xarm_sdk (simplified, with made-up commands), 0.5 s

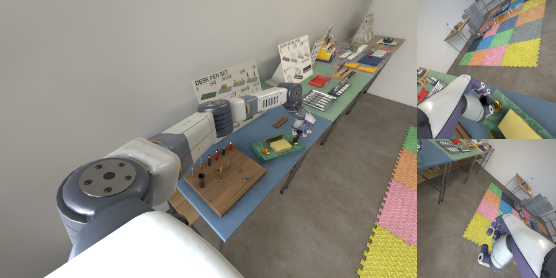R 469 -300 1012, 0 1 -100, 100 1 0, 11, tips 18 28 107, 18 66 108, 6 43 74, -10 40 66, -21 39 59. L 761 246 854, 0 1 -100, -78 62 1, 13, tips 17 -33 124, 23 -59 125, 6 -63 126, -10 -41 57, -21 -40 52. Head 51 43. Camera 102 64 1352, 46 56 -69, 78 -63 0
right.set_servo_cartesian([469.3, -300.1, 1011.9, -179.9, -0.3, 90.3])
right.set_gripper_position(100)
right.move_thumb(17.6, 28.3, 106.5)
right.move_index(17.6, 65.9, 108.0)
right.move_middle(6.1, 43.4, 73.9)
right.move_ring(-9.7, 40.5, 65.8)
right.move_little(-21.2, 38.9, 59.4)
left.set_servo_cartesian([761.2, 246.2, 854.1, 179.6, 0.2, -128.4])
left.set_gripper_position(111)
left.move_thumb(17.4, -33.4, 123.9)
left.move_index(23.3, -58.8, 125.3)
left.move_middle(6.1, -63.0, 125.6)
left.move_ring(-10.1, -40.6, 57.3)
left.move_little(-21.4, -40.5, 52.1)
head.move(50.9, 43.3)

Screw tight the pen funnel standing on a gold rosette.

right.set_servo_cartesian([469.6, -300.1, 1011.7, -179.9, -0.3, 90.3])
right.set_gripper_position(104)
right.move_thumb(17.7, 28.3, 106.6)
right.move_index(17.5, 66.0, 108.0)
right.move_middle(6.1, 43.5, 74.1)
right.move_ring(-9.7, 40.5, 65.6)
right.move_little(-20.7, 39.1, 58.9)
left.set_servo_cartesian([762.0, 247.4, 854.2, 180.1, -0.2, -133.3])
left.set_gripper_position(208)
left.move_thumb(16.8, -26.7, 124.1)
left.move_index(23.2, -66.9, 125.4)
left.move_middle(6.3, -69.5, 125.9)
left.move_ring(-9.4, -39.8, 59.7)
left.move_little(-21.4, -39.5, 53.1)
